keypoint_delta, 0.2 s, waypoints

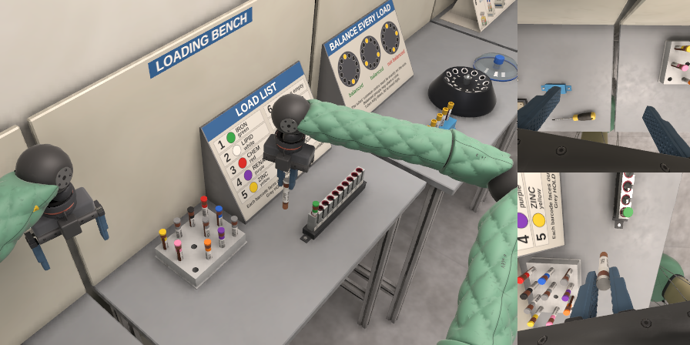R 71 909 899, -1 100 0, 91 1 -41, 17. L -354 814 625, 0 100 0, 80 0 60, 110. Camera 1142, 0 70 72, 100 0 0

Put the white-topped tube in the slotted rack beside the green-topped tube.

R557501531512500501490500498 L500500500
